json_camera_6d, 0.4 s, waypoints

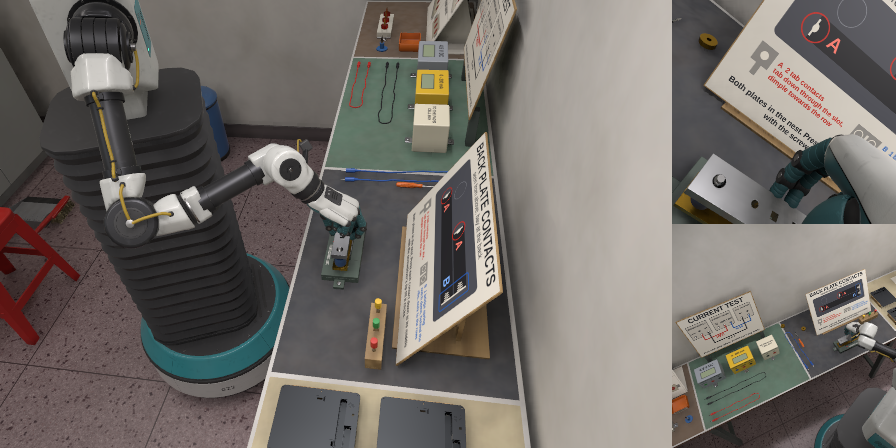R 16 17 1096, 5 69 72, 99 7 -14, 28, tips 15 25 124, 24 68 125, 7 68 125, -10 43 55, -22 42 50. Base. Camera 877, -5 -70 -71
{"arm": {"position": [0.016, 0.017, 1.096], "rotation": [0.148, -0.722, 0.676, 0.988, 0.072, -0.138], "gripper": 0.028, "thumb": [0.015, 0.025, 0.124], "index": [0.024, 0.068, 0.125], "middle": [0.007, 0.068, 0.125], "ring": [-0.010, 0.043, 0.055], "little": [-0.022, 0.042, 0.050]}, "base": [0.000, 0.000, 0.000]}

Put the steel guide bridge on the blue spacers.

{"arm": {"position": [0.016, 0.024, 1.104], "rotation": [0.148, -0.722, 0.676, 0.988, 0.071, -0.140], "gripper": 0.013, "thumb": [0.018, 0.055, 0.114], "index": [0.022, 0.052, 0.120], "middle": [0.006, 0.054, 0.119], "ring": [-0.010, 0.043, 0.056], "little": [-0.022, 0.042, 0.050]}, "base": [0.000, 0.000, 0.000]}
